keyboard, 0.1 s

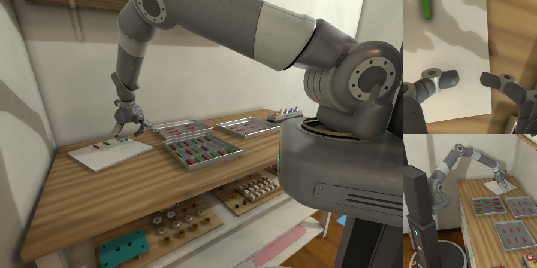R -334 282 806, -19 92 34, 70 -11 71, 29, tips 0 -28 158, 30 123 159, 0 25 160, -30 120 161. Base. Camera 332, -1 32 95, 100 3 0

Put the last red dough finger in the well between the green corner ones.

> a26 s3 q1 j1 ring 0 -2 1
